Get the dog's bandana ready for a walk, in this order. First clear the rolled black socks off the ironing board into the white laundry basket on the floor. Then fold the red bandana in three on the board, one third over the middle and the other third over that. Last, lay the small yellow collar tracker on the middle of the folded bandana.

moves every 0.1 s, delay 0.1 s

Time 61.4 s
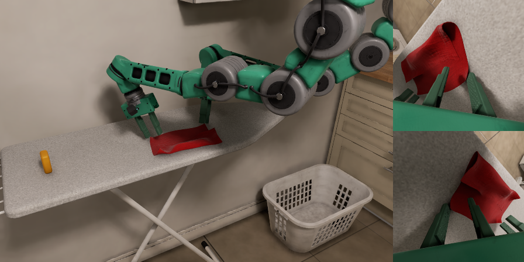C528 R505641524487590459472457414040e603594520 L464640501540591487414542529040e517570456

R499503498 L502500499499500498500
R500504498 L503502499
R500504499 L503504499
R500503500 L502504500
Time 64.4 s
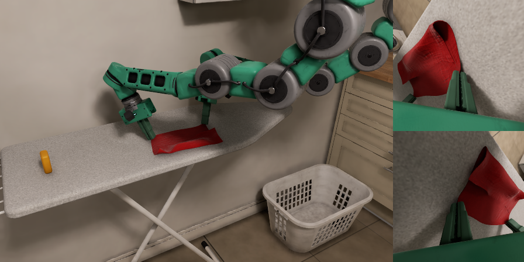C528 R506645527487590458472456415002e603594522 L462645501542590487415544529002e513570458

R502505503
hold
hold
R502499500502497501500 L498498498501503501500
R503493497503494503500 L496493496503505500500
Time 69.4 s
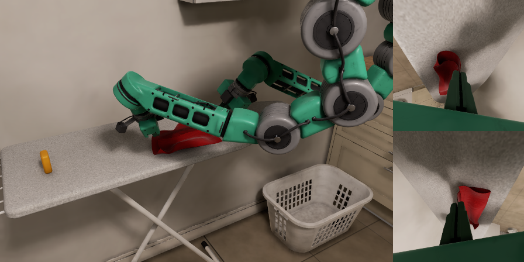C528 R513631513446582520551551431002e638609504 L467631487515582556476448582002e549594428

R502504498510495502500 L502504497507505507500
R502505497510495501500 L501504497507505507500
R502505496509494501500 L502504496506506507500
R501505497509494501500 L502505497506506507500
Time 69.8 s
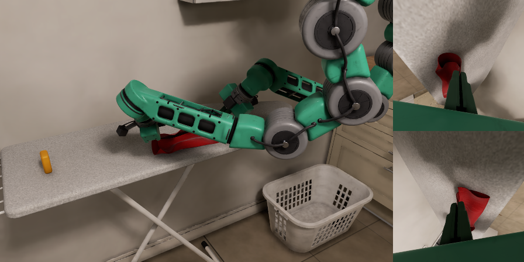C528 R514632512443578526555560442002e641610503 L468632486511577562486439578002e552596426

R501505497509495501500 L501505497506505507500
R502505497509495501500 L501506497505505507500
R502506497508495500500 L501506497504505507500
R502507497507495500500 L502506497503505506500
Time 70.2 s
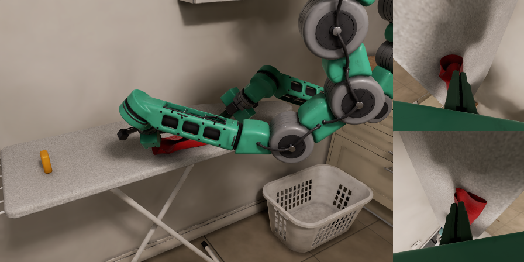C528 R515634511440574531558567454002e644610503 L468634484509574567498433574002e555598425

R502507498506495499500 L502508497503505506500
R502508497506495499500 L502507497503505506500
R501506497505496499500 L501507497502504505500
R501504498
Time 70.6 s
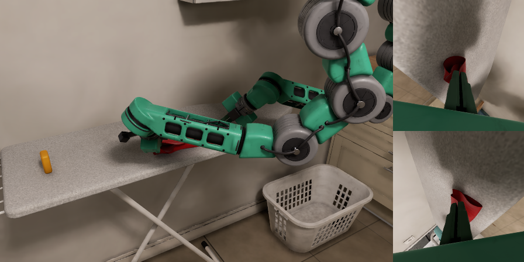C528 R515637510439572533561570463002e646611503 L469637483508571569508430571002e557599425

R500501500501499500500
hold
hold
hold
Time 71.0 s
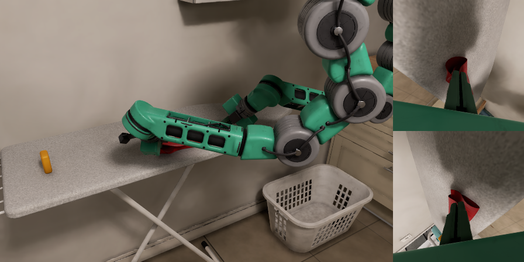C528 R515638510438571533562570465002e646611503 L469637483508571570510430571002e557600425

L500500500
R501500498
R503501496
R504501495500500500518 L501501499500501500518
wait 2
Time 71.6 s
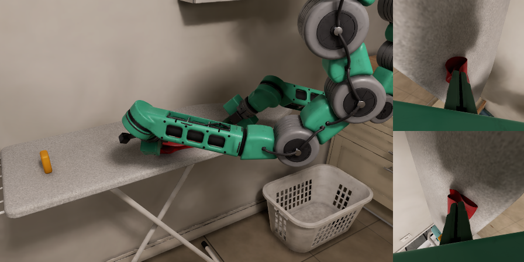C528 R516638508438571533562570465002e647611504 L469638483509571569510430571002e557600425

hold
hold
L500500500
hold
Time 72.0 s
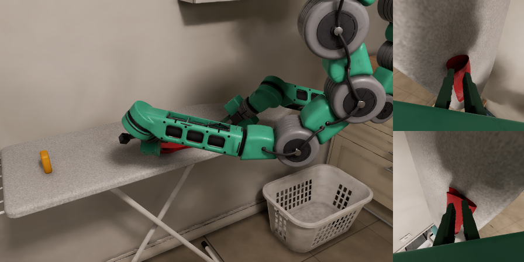C528 R516638508438571533562570465020e647611504 L469638483509571569510430571020e557600425

hold
R500500499
L500500499
R501500499
R502499499 L500499498
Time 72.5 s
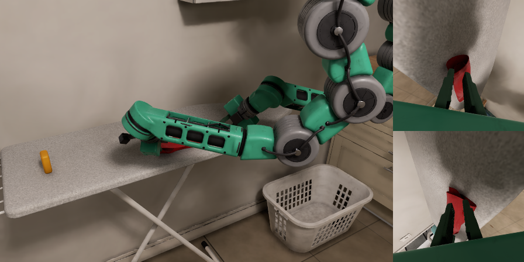C528 R516638508438571533562570465020e647611503 L469638483509571569510430571020e557599425

R506496497 L499496494
R512492494 L498491486
R518488491499499498500 L495481482
R522486491498497496500 L492471483500499499500
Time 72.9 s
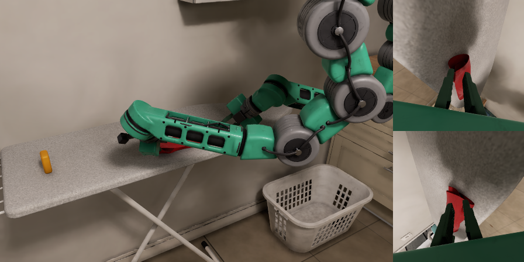C528 R521635506439572533563570465020e650611504 L468634478509571570510430571020e557599424

R523483493496494492500 L485468489500495497538
R526483495493491489500 L477474492501489494500
R528481495491490487500e501499500 L473484493501484491500
R530481495491490486500e497500499 L472493493501482490500e485493499
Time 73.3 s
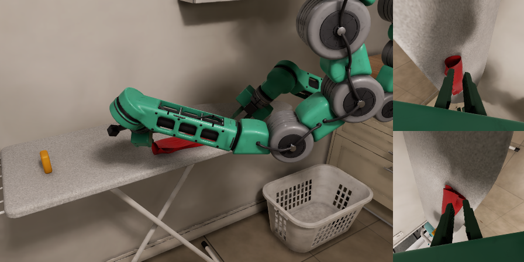C528 R530629503445581521574559467020e653610505 L461624475505570571497429570023e551596424

R530480495491490485500 L473497494501481489500
R530479496492489485500 L473499494501481490500
R528481496492490486500 L474500494501481490500
R524484496493492488500 L474501494501481490500
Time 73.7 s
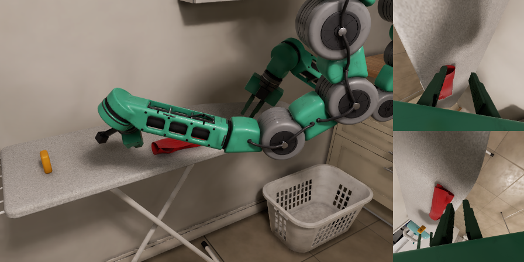C528 R541621502459591505587541472020e650609504 L451624473497569572470431565057e546594424

R516489497495494492500 L474500493501481489500
R508495499 L473500493501482489500
R503499500499499498500 L474500493500482490500
L474501493500481490500
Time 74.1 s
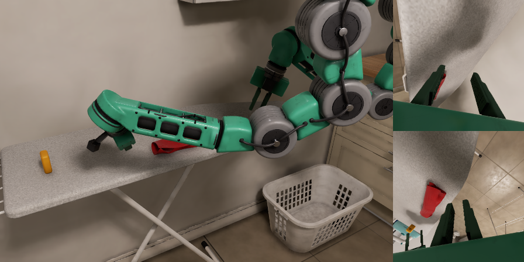C528 R546618501465594499591533475020e649608504 L441624470490570571446436555058e541592424

L474500493500481490500
L474500493501481490500
L475500493501481490500
L475501493501481490500
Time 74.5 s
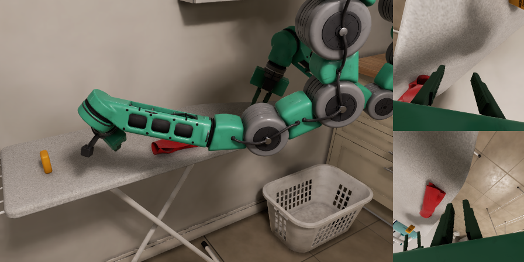C528 R546618501466594499591533475020e648608504 L431624468482571568426445538058e536591424

L474501493501481489500
L474500492501482489500
L474500492501481490500
L475500492500481490500
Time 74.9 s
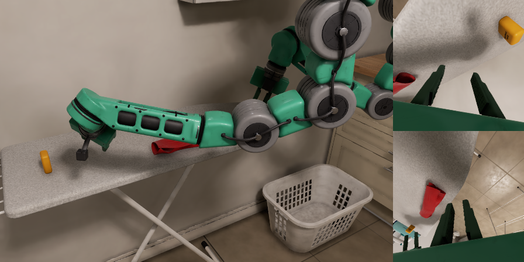C528 R546618501466594499591533475020e648608504 L421624465476573564412456517058e530588424

L476502493500481490500
L475501493501482490500
L474501492501482490500
L475500491501481489500
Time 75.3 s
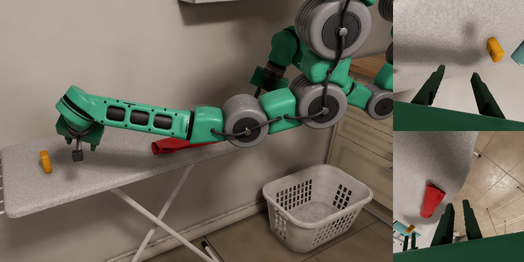C528 R546618501466594499591533475020e648608504 L411625462472576558405469494058e523584424

L475500492500481489500
L476500492500481490500
L475501492501481490500
L476501492501482490500
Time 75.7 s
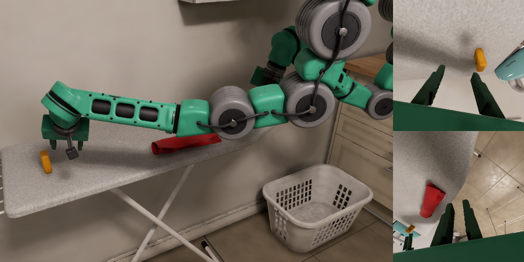C528 R546618501466594499591533475020e648608504 L402625459469580551406483470058e516579424

L476501492501482490500
L476500492500482490500
L479501493500483491500
L482501494500485492500
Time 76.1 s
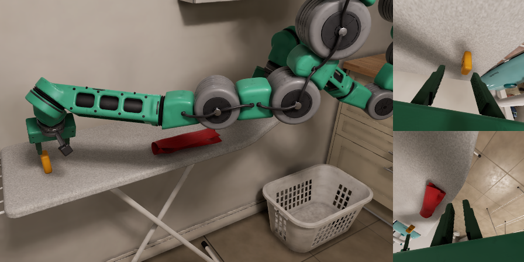C528 R546618501466594499591533475020e648608504 L393625456469584545414496449058e507572425

L488501496500490494500
L494500498500495497500
L498500499
hold
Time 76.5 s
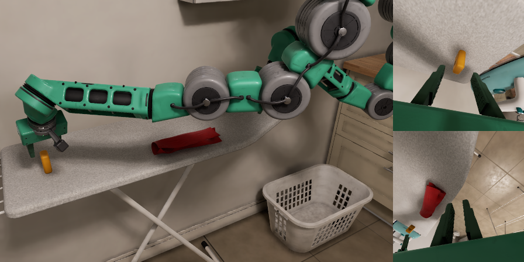C528 R546618501466594499591533475020e648608504 L390625455470585542419500441058e503569425

hold
L498502500503503502500
L497506501505506504500
L495513503506508504500
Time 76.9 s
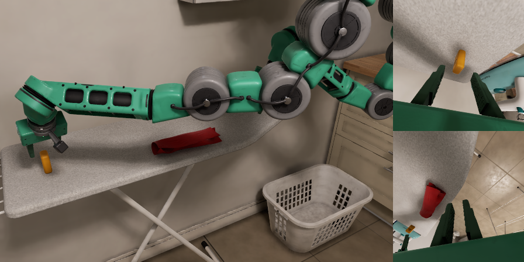C528 R546618501466594499591533475020e648608504 L389626455469583546417500444058e503570425

L494517506506507504500
L491520511504505503500
L491523514
L491523516
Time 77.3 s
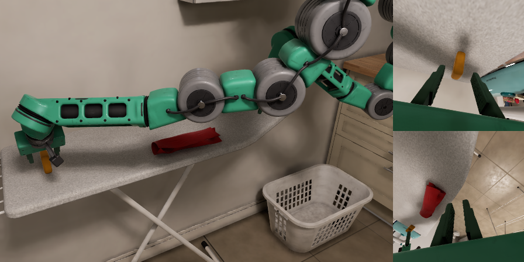C528 R546618501466594499591533475020e648608504 L386634459470580553413500451058e499569424

L492521514
L495513508
L498506503
hold
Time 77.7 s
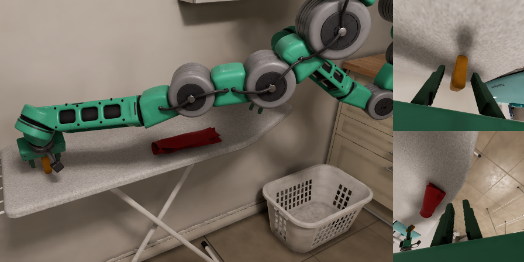C528 R546618501466594499591533475020e648608504 L384639463470580552413500450058e495567426

L500500500500500500460
L500499500500500500460
L500499500500500500460
L500500500
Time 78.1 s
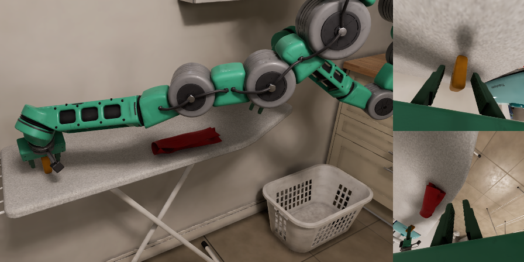C528 R546618501466594499591533475020e648608504 L384639463470580552413500450056e496567426

L500500500500500500461
hold
L500500500
hold
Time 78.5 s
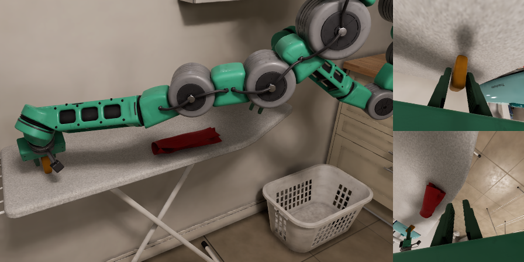C528 R546618501466594499591533475020e648608504 L384639463470580552413500450022e496567426

hold
hold
L500498500500500500494
L503486501
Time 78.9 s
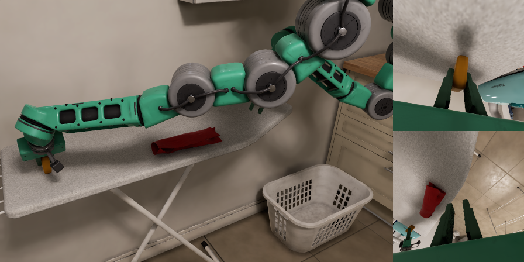C528 R546618501466594499591533475020e648608504 L384639463470580552413500450021e496567426

L505472502e512507500
L507464503
L507466503
L504478502
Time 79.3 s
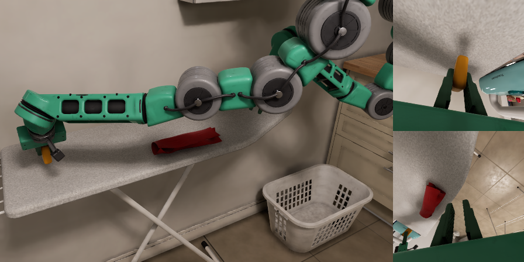C528 R546618501466594499591533475020e648608504 L387628463469580552413499450021e500569426

hold
hold
L500500500
hold
L508500503
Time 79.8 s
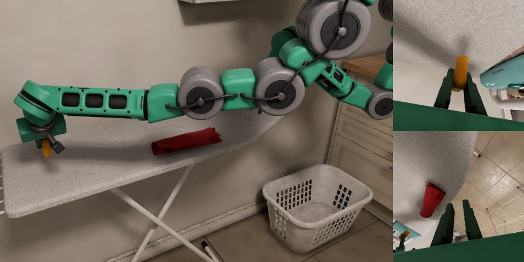C528 R546618501466594499591533475020e648608504 L387626464470580552413500450021e501569426

L523500509
L540500516e539532505
L553501521e548538505
L558500523501501500500e552537505
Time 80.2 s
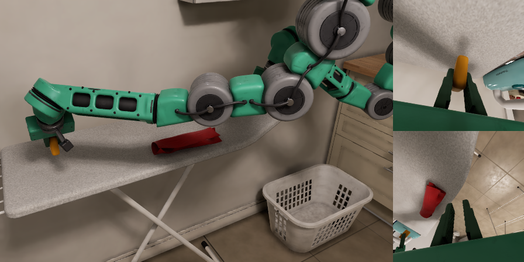C528 R546618501466594499591533475020e648608504 L397625467469580552413499450021e513579428

L559499524
L559499524
L559499524500501499500
L559500524500502499500
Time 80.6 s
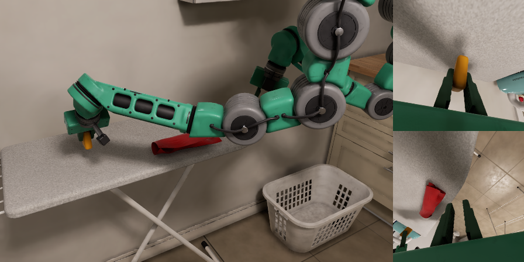C528 R546618501466594499591533475020e648608504 L419625476469579553413499450021e534589429

L559500524
L559500524
L559499524
L559500524
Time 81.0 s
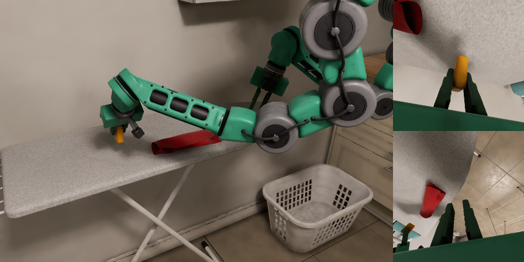C528 R546618501466594499591533475020e648608504 L442625484470579553413499452021e553593427

L559500524
L560500524500502499500
L560499524
L559499524
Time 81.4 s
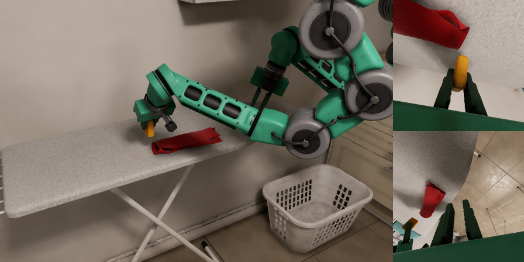C528 R546618501466594499591533475020e648608504 L464625493471580553412499452021e569593422

Re500499500 L558500523e533502476
Re501498500 L551505520501501500500e525508478
L539514516
Re501498500 L523520510e510509488
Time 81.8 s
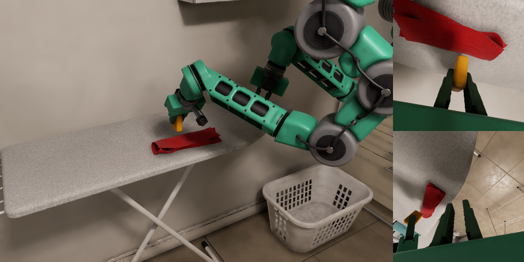C528 R546618501466594499591533475020e649607504 L485625501471579554412500453021e580595413

L510521505
L502518501
L500516500
L500516499
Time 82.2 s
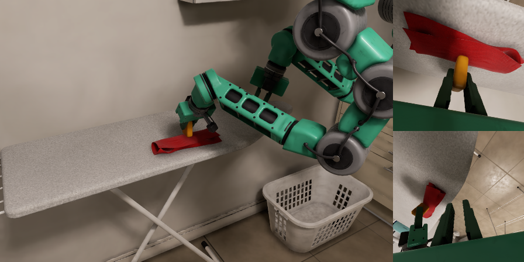C528 R546618501466594499591533475020e649607504 L489633503472579554412500453021e581597411

L500516500
L500513500
hold
hold
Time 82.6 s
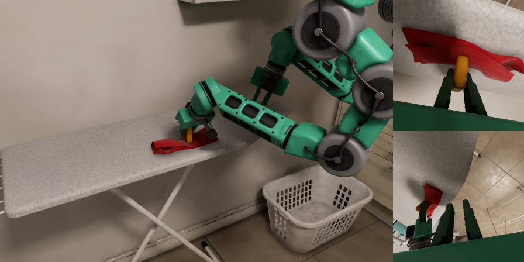C528 R546618501466594499591533475020e649607504 L489637503471579554412500453021e582598411

hold
hold
L501502500499500499525
hold
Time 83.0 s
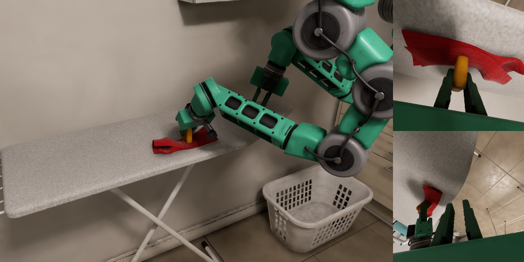C528 R546618501466594499591533475020e649607504 L489637503471579554412500453021e582598411

hold
hold
hold
hold
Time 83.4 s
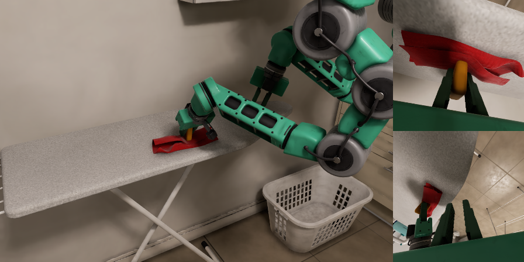C528 R546618501466594499591533475020e649607504 L489638503472580553412500453030e581598411

hold
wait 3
L500500500500500500471
hold
hold
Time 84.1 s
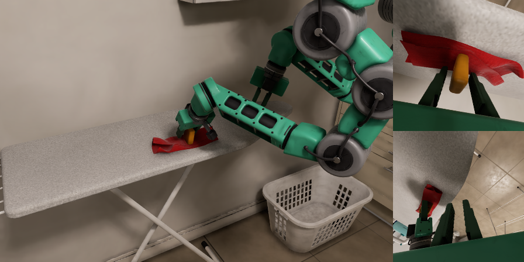C528 R546618501466594499591533475020e649607504 L489638503472580554412500453046e581598411

hold
hold
hold
hold
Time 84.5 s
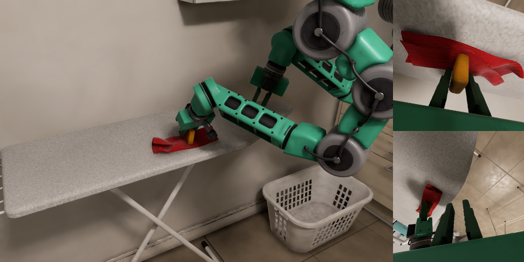C528 R546618501466594499591533475020e649607504 L489638503472580554412500453022e581598411

hold
hold
L500499500499500500494
L500498499497500499500
L500497499495500498500
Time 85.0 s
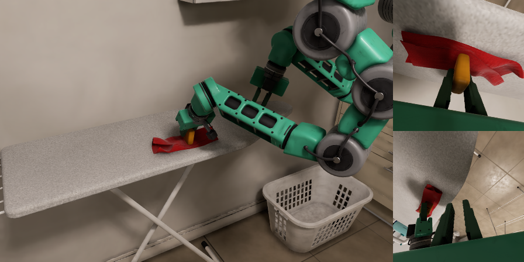C528 R546618501466594499591533475020e649607504 L489638502472581552411500453021e581598411

L500497499495500497500
L500498500495500497500
L500498500495500497500
L500498499495500497500
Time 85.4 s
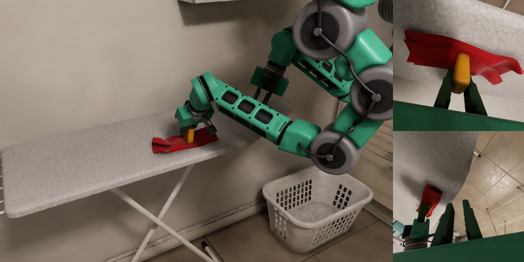C528 R546618501466594499591533475020e649607504 L489637502475585547412500453021e577597414

L500496499495500497500
L500497499495500497500
L500496500495500497500
L499492501495500498500
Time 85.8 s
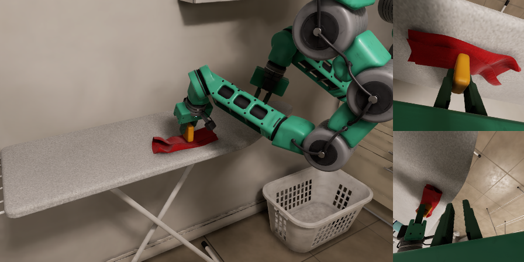C528 R546618501466594499591533475020e649607504 L489636502478589541412500453021e574597416

L497488502495500498500
L493489508
L490494514
L491498513
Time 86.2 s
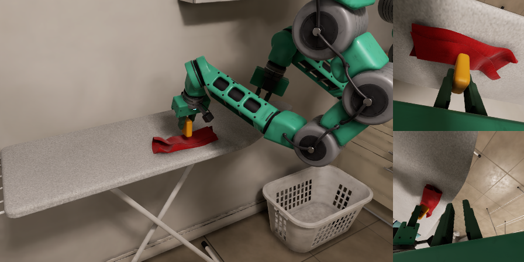C528 R546618501466594499591533475020e649607504 L487632505480591537412499453021e569596420

hold
hold
L500500499
hold
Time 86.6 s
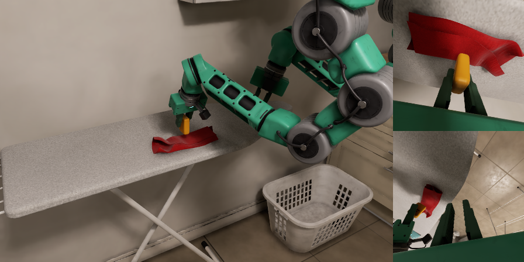C528 R546618501466594499591533475020e649607504 L486632506480591537412499453021e567596422

L494499499
L482498495
L469496491
L460495488
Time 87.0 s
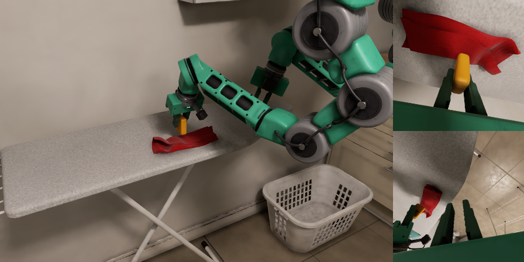C528 R546618501466594499591533475020e649607504 L480631505480591537411500454021e565596424

L459496488500500500500
L467502489
L477507491
L489512491
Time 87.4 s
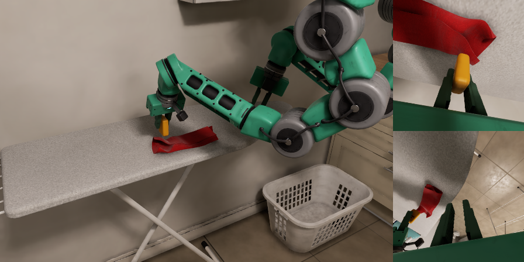C528 R546618501466594499591533475020e649607504 L467632501480591537411500454021e557596428

L496512490
L503511488
L506507487
L508505486
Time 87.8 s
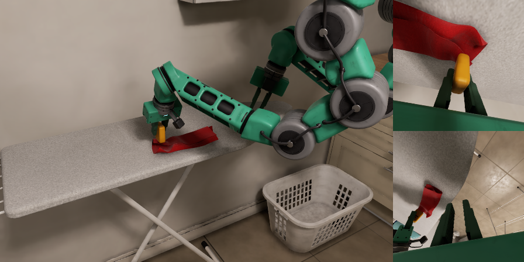C528 R546618501466594499591533475020e649607504 L467636497480591537411500454021e560597427

L507503488
L504501493
hold
L500500500
